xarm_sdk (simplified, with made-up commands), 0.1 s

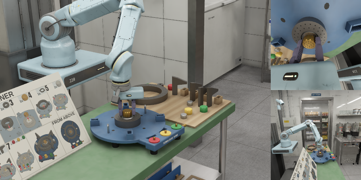R 566 -170 82, 0 0 -100, -76 -65 0, 34. Base. Camera 1540 -1277 746, -59 72 -37, 78 62 -4
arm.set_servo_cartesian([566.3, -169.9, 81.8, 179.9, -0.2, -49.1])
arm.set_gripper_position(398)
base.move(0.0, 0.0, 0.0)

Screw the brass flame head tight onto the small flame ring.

arm.set_servo_cartesian([566.0, -169.7, 81.8, 179.9, -0.2, -49.8])
arm.set_gripper_position(10)
base.move(0.0, -0.2, 0.0)
